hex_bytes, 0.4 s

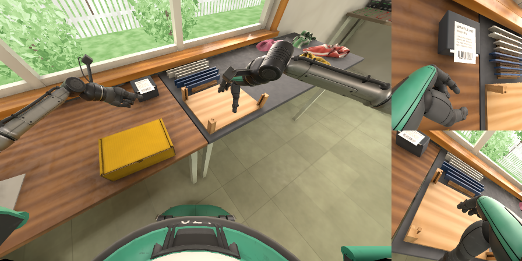R 122 342 391, -5 100 1, -33 -2 95, 96, tips 15 -12 123, 21 106 124, 4 106 125, -13 107 122, -28 103 103. L -252 394 463, 93 35 13, 34 -68 -65, 18, tips 15 -22 124, 16 -66 125, 6 -44 74, -10 -40 66, -21 -39 60. Base. Head 0 48. Camera 1294, 0 82 58, 100 0 0

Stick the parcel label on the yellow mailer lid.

800800800800800800000800800800800800800800800800800800800800800800814666651779BDE32AD4D7FA83781A7E976482880080081D7F380080D805800812800800800800800
